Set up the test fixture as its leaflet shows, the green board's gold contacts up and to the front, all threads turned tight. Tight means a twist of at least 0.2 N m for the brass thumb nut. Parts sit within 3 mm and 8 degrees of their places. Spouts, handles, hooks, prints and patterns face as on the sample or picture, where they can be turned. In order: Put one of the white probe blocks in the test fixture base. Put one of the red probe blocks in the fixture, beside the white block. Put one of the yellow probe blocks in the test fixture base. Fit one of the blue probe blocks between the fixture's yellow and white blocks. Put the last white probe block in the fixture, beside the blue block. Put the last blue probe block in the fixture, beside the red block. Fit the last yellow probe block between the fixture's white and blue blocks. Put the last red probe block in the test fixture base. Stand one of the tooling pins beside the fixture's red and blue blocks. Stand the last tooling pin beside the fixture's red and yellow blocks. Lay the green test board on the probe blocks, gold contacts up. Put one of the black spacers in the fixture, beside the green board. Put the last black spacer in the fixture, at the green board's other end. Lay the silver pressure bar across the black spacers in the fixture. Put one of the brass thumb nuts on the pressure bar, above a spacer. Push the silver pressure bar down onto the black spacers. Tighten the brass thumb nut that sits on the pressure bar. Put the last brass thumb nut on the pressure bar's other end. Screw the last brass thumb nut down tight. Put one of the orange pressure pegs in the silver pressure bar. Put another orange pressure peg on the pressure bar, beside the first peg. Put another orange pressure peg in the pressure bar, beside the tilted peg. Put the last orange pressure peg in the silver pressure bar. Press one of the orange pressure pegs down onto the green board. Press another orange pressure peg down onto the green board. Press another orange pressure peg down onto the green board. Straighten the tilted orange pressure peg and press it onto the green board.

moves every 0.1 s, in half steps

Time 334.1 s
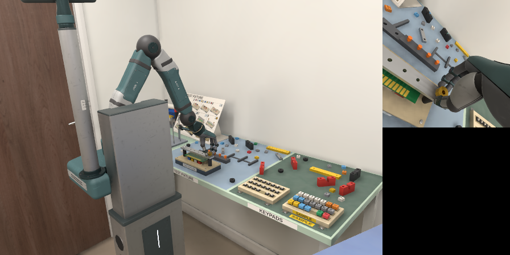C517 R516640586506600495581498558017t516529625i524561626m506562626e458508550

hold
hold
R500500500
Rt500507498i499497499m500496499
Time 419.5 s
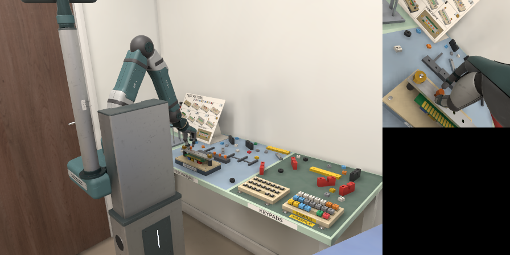C517 R492639612502600504569496573008t515531624i516564625m507545563e449507559

R533474515500504500500t500495500i499503500m500499506
R567490530497506501500m500500506
R590510541496506502500m500500503
R598522544496506502500m499500502
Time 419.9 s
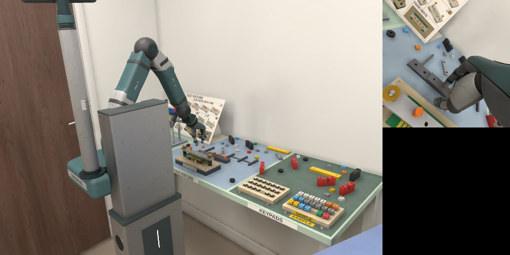C517 R504637618501600502571498570014t515526624i515568625m507544569e453510561

R593526540497506501500m499500502
R585526538497504501500m500501503
R568520528498504499500m500500502
R546514518m500500502
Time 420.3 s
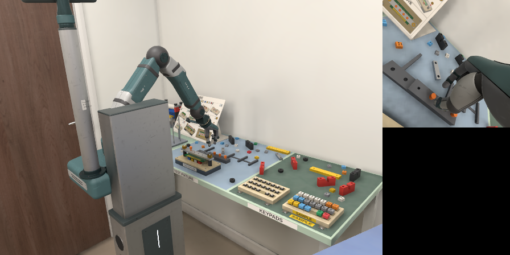C517 R523642627500600500574500568014t515526624i515567625m506544572e463519567

R523506508m500500502
R509502501500500500500m500500502
R501500498
hold
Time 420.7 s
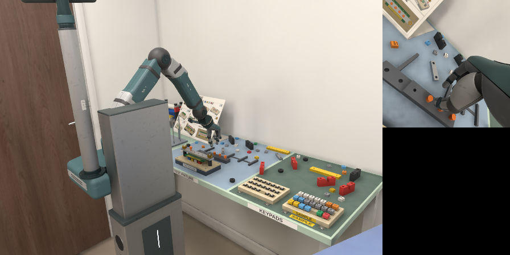C517 R524643627500600500574500567014t515526624i515567625m506543574e465521568

hold
hold
R500514500
R500532500
R500544500
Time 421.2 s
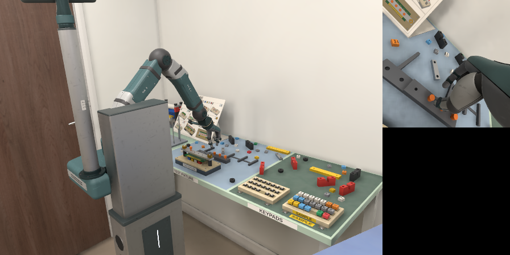C517 R524645627500600500574500567014t515526624i515567625m506543574e466522570

R500546500
R500540500
R500530500
R500516500
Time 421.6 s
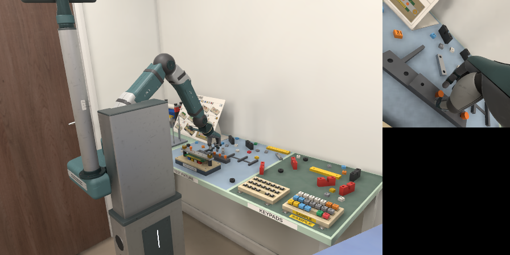C517 R524654627500600500574500567014t515526624i515567625m506543574e470528573

hold
hold
R501500498503502499500t500505500i500495500
hold
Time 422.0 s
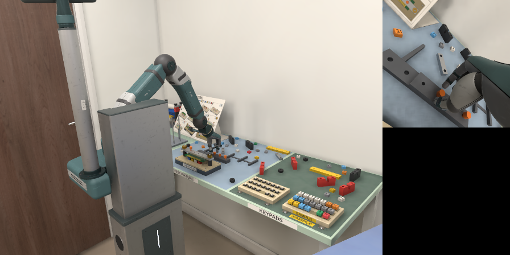C517 R525655627500600501574499567011t515528624i515565625m506543574e470528573

Rt500505500i500495500
Rt500504500i501495500
Rt500504500i501495500
Rt500504500i501495500
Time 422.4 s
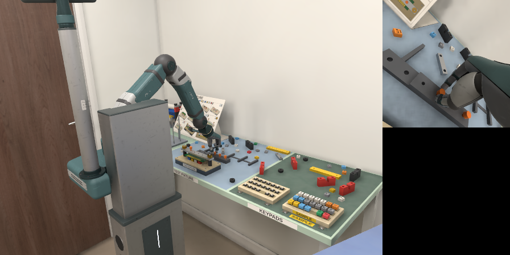C517 R525655627500600501574499567004t515533625i516560626m506544574e470528573

Rt500501500i500499500
R498498499t500505498i500495498m500500499
R498486499t501510496i501490496m500500497
R498468499t501513495i502487495
R489448491t501512496m500500497
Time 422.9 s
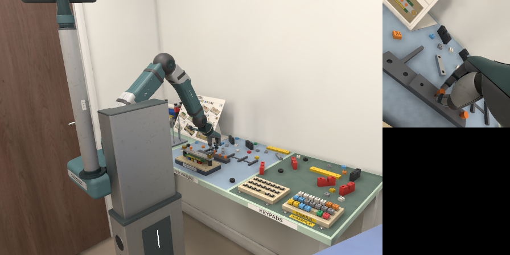C517 R524652627500600501574499567001t515534624i516558625m506544572e469526572

R476434482m500500497
R454438467499498502500t501510497i502490497m500500497
R434448454t501511497i502489497m500500497
R424458447500498500500t501512496i502488496m500500497
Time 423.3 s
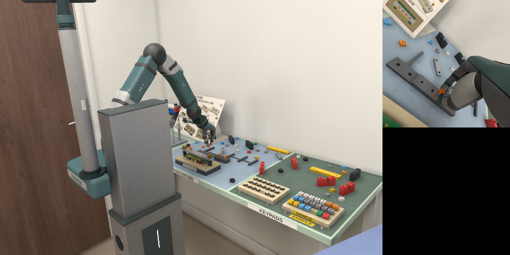C517 R515639620500600501574500567002t515534624i516558625m506544568e459514564

R423462446500496500500m500500497
R428466450m500500497
R434472454499498502500
R453490469499498502500m500501498
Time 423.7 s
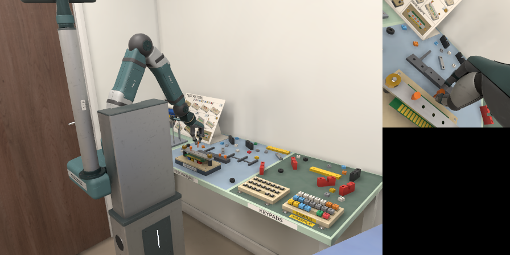C517 R500632609501600501573499569001t515534624i516558625m507544565e448505554

R474506485
R491510496t501510497i501490496m500501498
Rt501506499i501494498
R498500499t501505499i501496499m500499500
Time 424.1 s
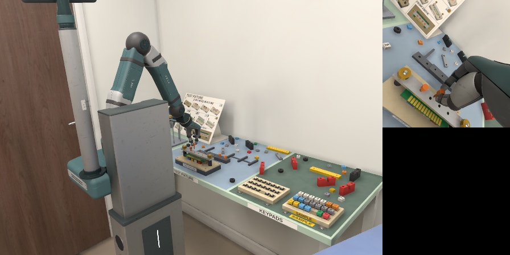C517 R497633607500600501572499569002t515534624i516558625m507545563e447504553

Rm500499502
R500502500
R503506499503502499500
R501512498504504498500
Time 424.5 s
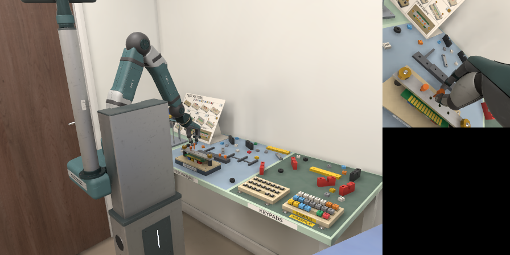C517 R497633607500600501573499569003t516534624i516559626m507544564e447504553

R501518498504502498500
R500522500
R500522500
R500520500
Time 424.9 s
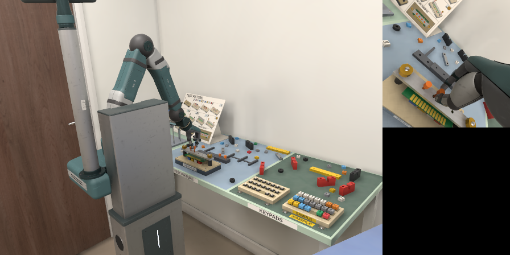C517 R497638607501600503573497568002t516534624i516559626m507544564e450506556

R500518500
R500518500t500506498i501493497
Rt500507498i501492497m500500499
Rt500508498i501491497
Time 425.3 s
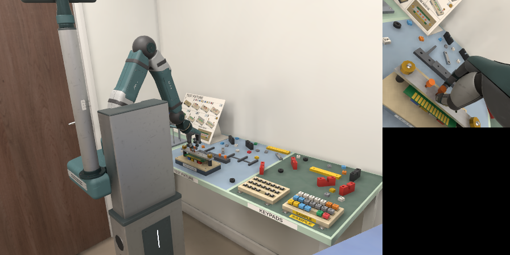C517 R497640607501600503573497568001t515535624i516558625m507544564e452508558

Rt501509497i501490497m500501499
Rt501510497i501489497
Rt501508497i501491497
Rt500502499i500497499m500499500
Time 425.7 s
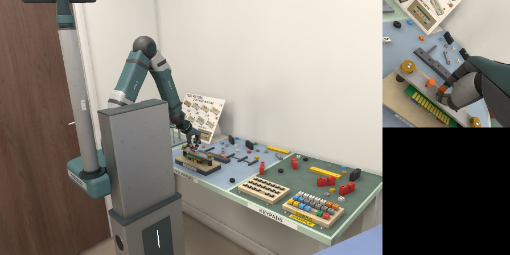C517 R497641607501600503573497568000t515536623i516556625m507545563e452508558

Rt500498500i500503500
Rt500493501i499508501
Rt500492501i499509501
Rt500492501i499508501m500501504
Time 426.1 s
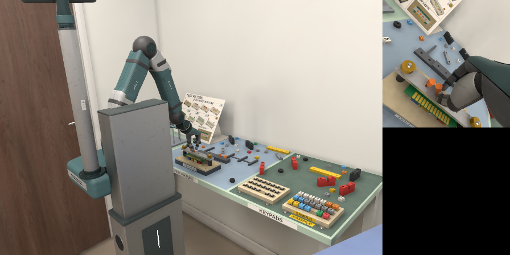C517 R497641607501600503573497568004t515533623i516561625m507544563e452508558

Rt500494501i499506501m500499504
Rm500498505
Ri500502500m499499506
Rt500499500
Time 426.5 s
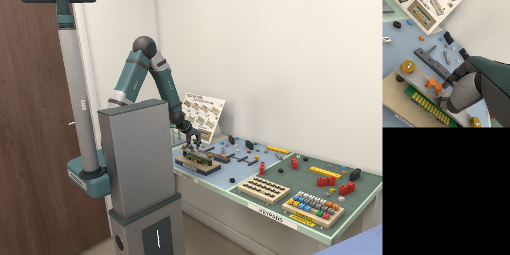C517 R497641607501600503573497568012t515527624i515567626m507543569e452508558

Rm500501504
Rm500500502
R500498500m500500502
R500484500
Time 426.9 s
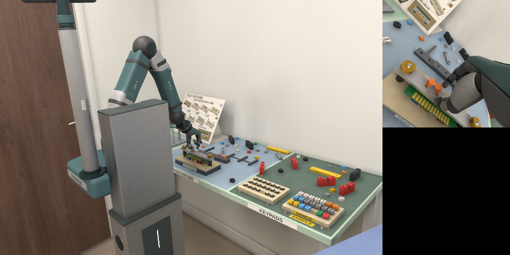C517 R497640607501600503573497568013t515527624i515568626m506543573e452508558

R508470503m500501501
R536474514500504500500
R570490525499506502500
R593510533496508502500
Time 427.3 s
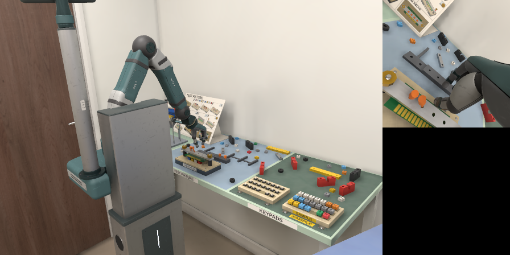C517 R504636610501600502575498566014t515527624i515568626m506544574e452508557

R601522536497508501500
R598526534497506501500
R590524531497504501500
R571518523498504499500
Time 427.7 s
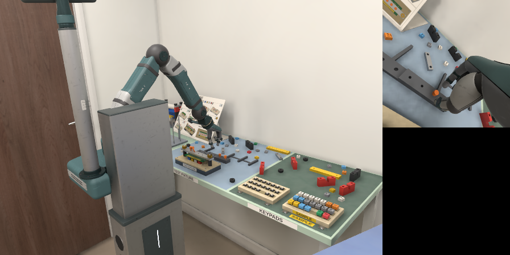C517 R526641618499600500578501563014t515527624i515568626m506544574e464517563

R549512516
R524506507
hold
hold
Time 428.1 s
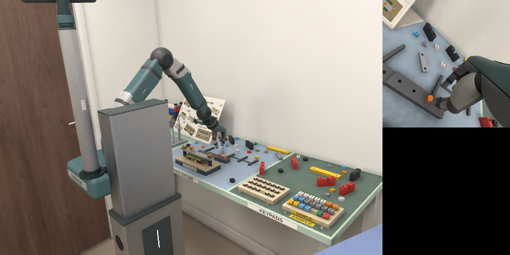C517 R531643619500600500578500562014t515527624i515568626m506544574e468521565

hold
R500514500
R500532500
R500544500
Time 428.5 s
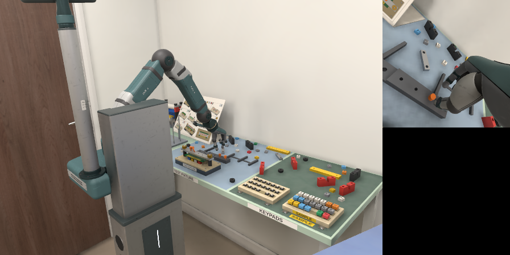C517 R531647619500600500578500562014t515527624i515568626m506544574e469523566

R500546500
R498540499
R500530500
R500516500
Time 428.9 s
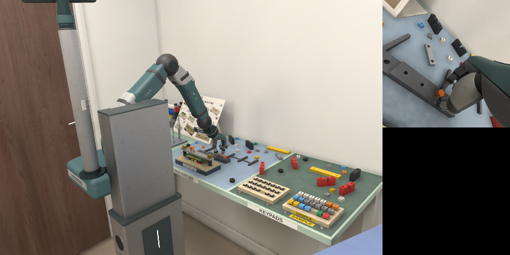C517 R531655619500600500578500562014t515527624i515568626m506544574e473528569

hold
hold
hold
R500500500502502501500t500504500i500495500
hold
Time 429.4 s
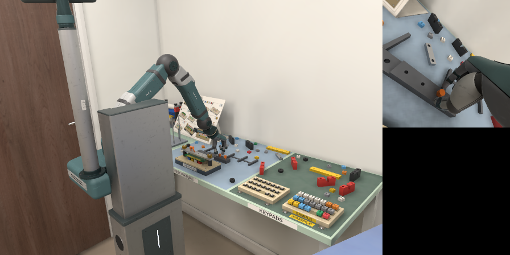C517 R531655619500600500579500562013t515527624i515567626m506544574e473528569

R500500500t500504500i500494500
Rt500504500i500494500
Ri501494500
Rt500504500i501494500
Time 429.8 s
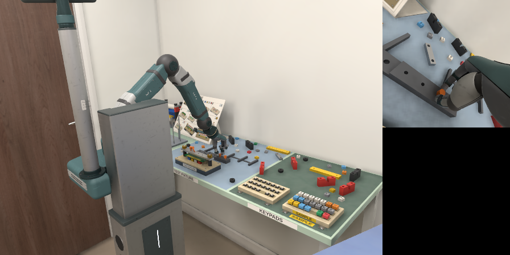C517 R531655619500600500579500561005t515532624i515560626m506544574e473528569

Rt500499500i500498499
R500496500t501505499i501494498m500500499
R500484500t501510497i502490496m500500497
R498468499t501514496i502488496
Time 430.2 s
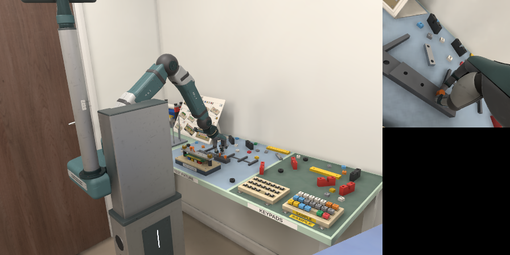C517 R531654619500600500579500561003t515532624i516557625m506544573e473527569

R487450494m500500497
R474434485i502488496m500500497
R451438470500498500500t502513496m500500497
R431448459m500500497
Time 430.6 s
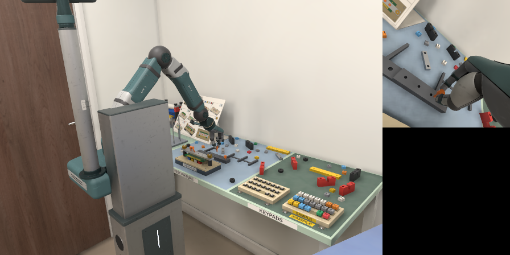C517 R525642616500600501579500562002t515533624i517557625m506544569e465517563

R421456452499496502500
R420462451m500500497
R423466454499498502500
R431472459500498500500m500500497
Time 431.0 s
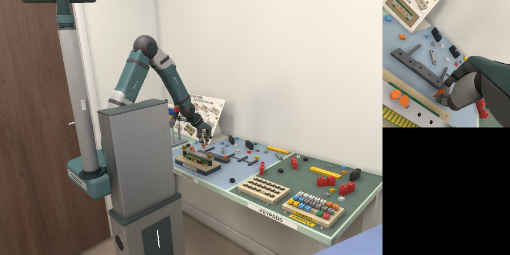C517 R509633606500600501578500563002t515534624i517557626m506544566e452506554

R451490472
R471506486499498502500
R489510495t503513496m500501498
hold
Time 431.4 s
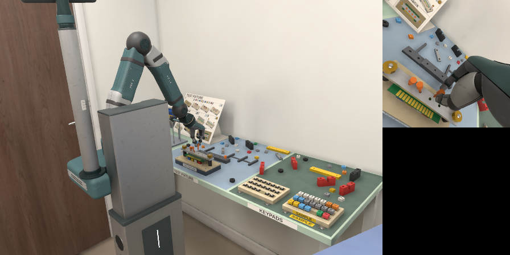C517 R502632602500600501577500564002t515534624i517557626m506544564e448504551

hold
hold
R500512500501500498500
R501522498502500497500
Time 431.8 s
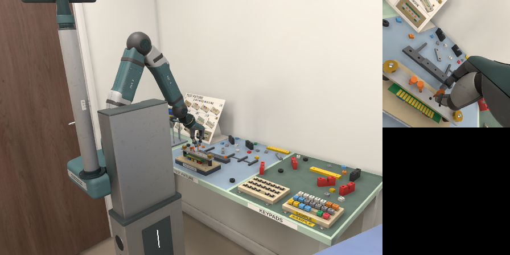C517 R502633602500600501577499564002t516534624i517557626m506545563e449504552

R501526498
R500524500501500498500
R500522500
R500520500
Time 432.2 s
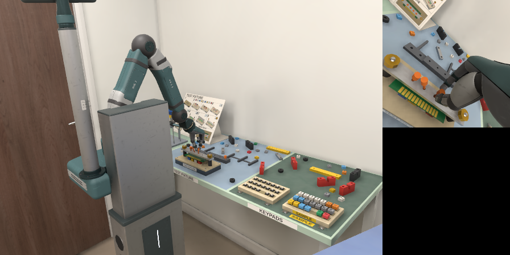C517 R502638601502600502577498564002t516534624i517557626m506545563e452507555

R500516500
hold
hold
R498506499
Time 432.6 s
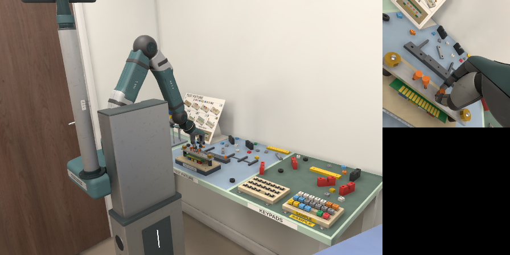C517 R502640601502600502577498564002t516534624i517557626m506545563e453508556

Rt503509498i501491497
R500504500t501503499i500497499
R500502500t500499500i500501500
Rt500497500i500503500
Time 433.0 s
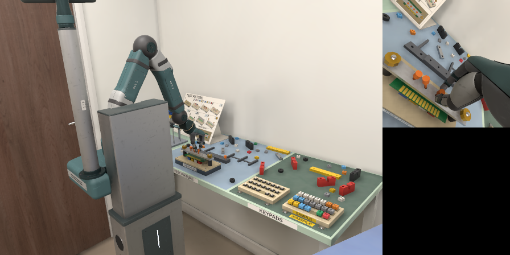C517 R502640601502600502577498564004t516533624i517558626m506545563e453508556

R500498500t500495500i500505500
R500486500t500492500i499510500m500499505
R504474501t500496500i499508500m500499504
R524474507500502500500i499504500m500499508
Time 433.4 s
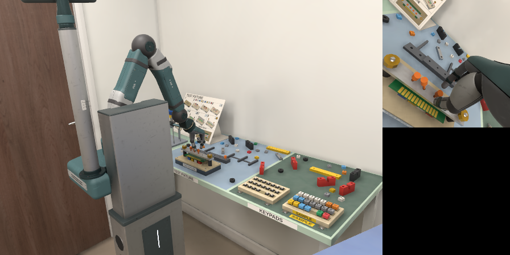C517 R502637602502600502577498564014t516526624i516567626m506544566e452506554

R548480515500504500500m500499507
R570498520499506502500m500500506
R584516525499508502500i499500500m500500502
R589524525499508502500m500500502
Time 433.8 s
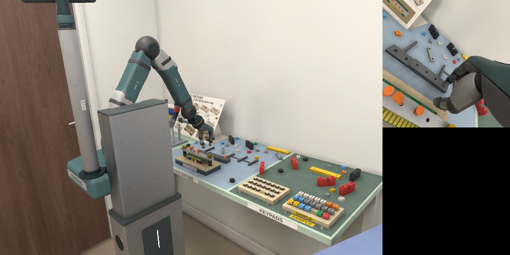C517 R516636606501600501579499561014t516526624i516568626m506543573e457510556

R590524524499506502500
R584522522500506500500
R573520520500504500500
R553516514500504500500
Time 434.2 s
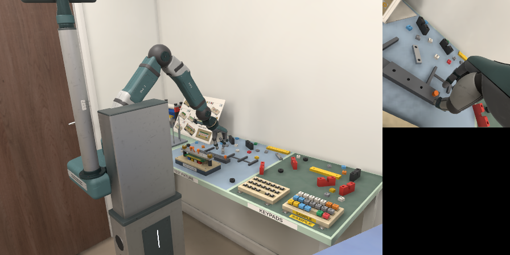C517 R531641611500600500582500557014t516526624i515568626m507543574e468518561

R536510507
R519504503
hold
hold
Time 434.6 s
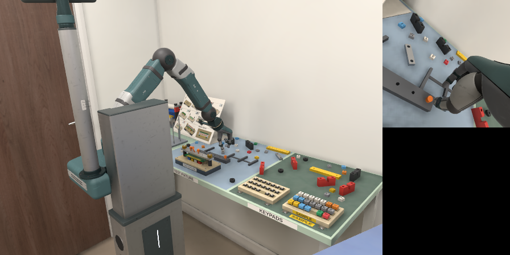C517 R538643612500600500583501556014t516526624i515568626m507543574e471521562

R498500499
hold
hold
R498516499
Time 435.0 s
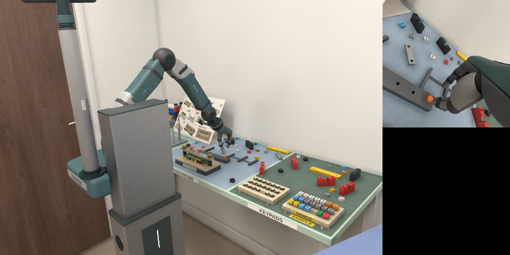C517 R538643612500600500583500556014t516526624i515568626m507543574e471521562

R498532499
R500544500
R500546500
R498540499501500498500
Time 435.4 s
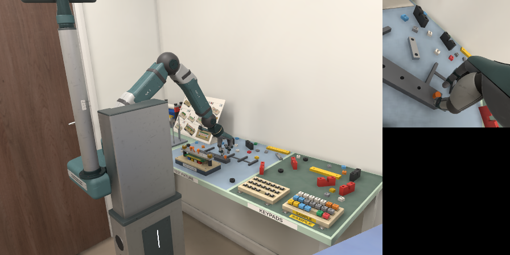C517 R538652612500600500583500556014t516526624i515568626m507543574e474526565

R498530499
R500516500
hold
R500500500
hold
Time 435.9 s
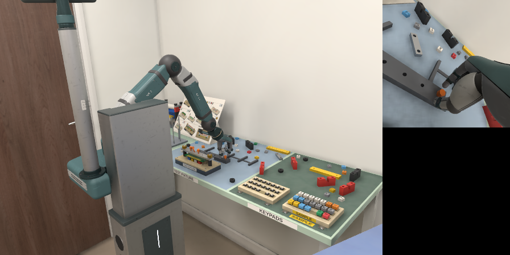C517 R538655612500600500583500556014t516526624i515568626m507543574e476529566

Rt499504500i500494500
hold
Rt500504500i501493499
R500500500499500502500t500504500i501493499
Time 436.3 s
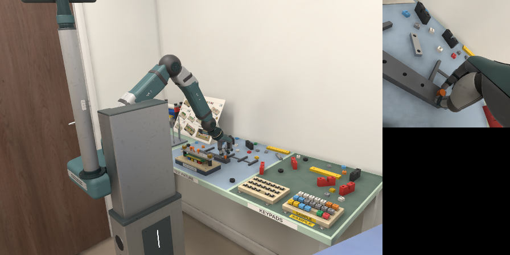C517 R538655612500600500583500556006t515530624i516561625m507543574e476529566

Ri501494500
Rt500504500
Rt500502499i500499499
Rt501506498i501494497m500500498
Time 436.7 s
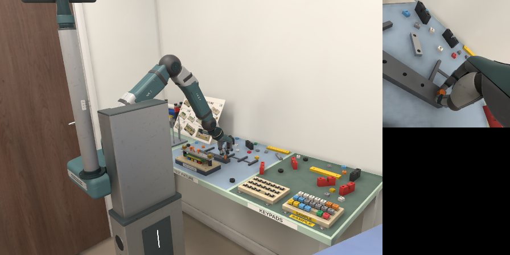C517 R538655612500600500583501556003t515532624i516558625m507543574e476529566

R500496500t501511496i501489495m500500497
R500484500t501512497i502489496m500500497
R498468499m500500497
R487448494t501511497m500500497
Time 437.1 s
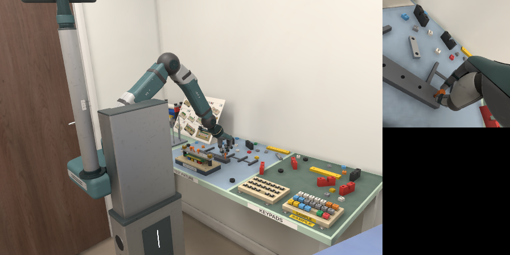C517 R538652612500600500583501556002t515533624i516557625m507543571e475526565

R471434486m500500497
R448436473500498500500m500500497
R429448462
R418458457500498500500m500500497
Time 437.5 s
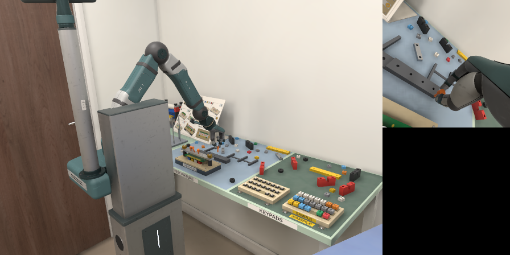C517 R528639607500600500582500557002t515534624i517557625m507544567e464514558

R413462457500496500500
R417466459m500500497
R426472463499498502500
R450490474
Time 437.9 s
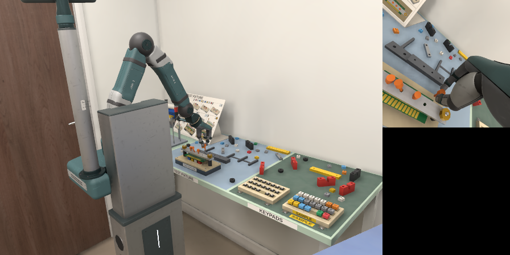C517 R511632598501600500581499559002t515534624i517557625m507544564e451505550

R473506487499498502500t502511496m500501499
R488510497
hold
hold
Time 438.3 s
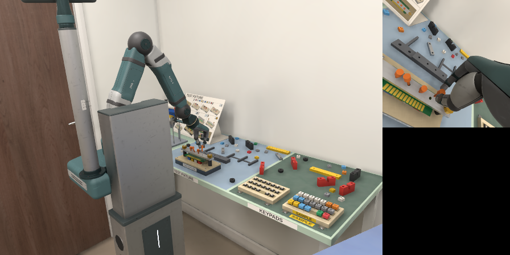C517 R507633596500600500581500559002t515534623i517557625m507545563e450504549

hold
R502514501499500502500
R502526501
R500528500
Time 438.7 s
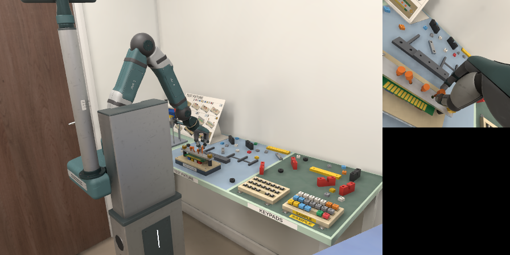C517 R507636596499600499581501559002t515534623i517557625m507545563e452505551

R500524500
R500522500
R500520500
R498516499
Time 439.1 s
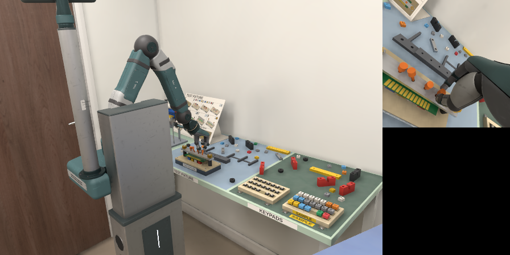C517 R507640596500600500581501559002t515534623i517557625m507545563e455507553

hold
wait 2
R500504500t501505499i501494498
R500502500t500501500i500499500
Rt500498500i500502500
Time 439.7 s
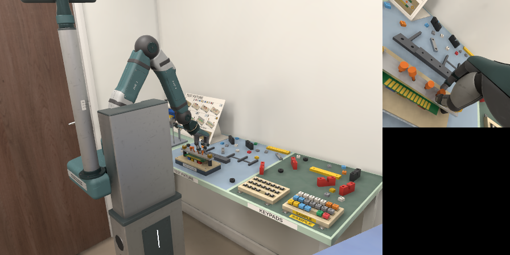C517 R507640596499600499581501559003t515533624i517558625m507545563e455508554

R500500500t500496500i500504500
R500488500t500494500i499507500m500500502
R500474500t500494500i499507500m500499505
R500466500t500497500m500499504
